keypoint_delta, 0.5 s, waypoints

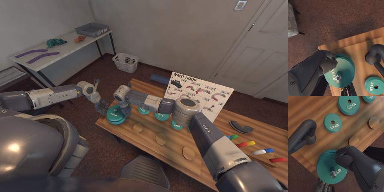R -167 598 354, -68 70 22, 69 71 -15, 14, tips 23 78 101, 22 107 124, 4 107 125, -13 105 123, -28 104 102. L -238 598 368, 71 70 -1, 70 -71 -9, 14, tips 23 -77 101, 22 -106 124, 5 -106 125, -13 -106 122, -28 -104 102. Base. Camera 736, 0 78 62, 100 0 0

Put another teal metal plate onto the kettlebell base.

R515501498504503499498497500t500500500i499499500m500499501r501502499l500500500 L484501503497504500503498498t500501501i499501501m499500501r501499499l500500500 B500500500
